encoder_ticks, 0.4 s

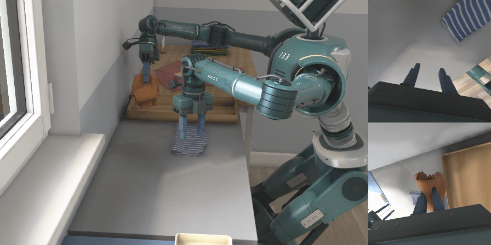R joints 93 28 -80 61 -70 87 -146, 588 -115 921, -1 47 -88, 0 -88 -47, 14. L joints 110 64 -101 115 100 -93 -6, 402 282 884, 0 0 -100, -83 -56 0, 48. Torso joints 252. Base. Camera 360 1654 1461, 4 -93 -37, -100 -6 3
3107,2363,1143,2740,1252,3033,391,14,3295,2780,900,3358,3191,995,1982,48,252,0,0,2048

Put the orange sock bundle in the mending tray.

3108,2363,1143,2741,1252,3033,390,8,3295,2781,900,3359,3190,995,1981,47,252,-1,-44,2047
